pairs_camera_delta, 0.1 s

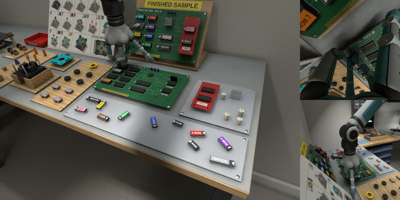R -107 -153 783, 7 77 63, -44 59 -67, 9, tips 0 -13 145, 109 -36 133, 7 10 144, -7 10 145, -106 -34 135. Camera 406, -7 -77 -64

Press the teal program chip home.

position x=+4 y=-15 z=-19 rotation rx=+0.5 ry=+1.5 rz=+1.3 grip=+12 thumb thumb_x=+0 thumb_y=-7 thumb_z=+1 index index_x=+3 index_y=-1 index_z=-3 middle middle_x=+4 middle_y=+6 middle_z=+2 ring ring_x=-4 ring_y=+6 ring_z=+2 little little_x=-6 little_y=-2 little_z=-5
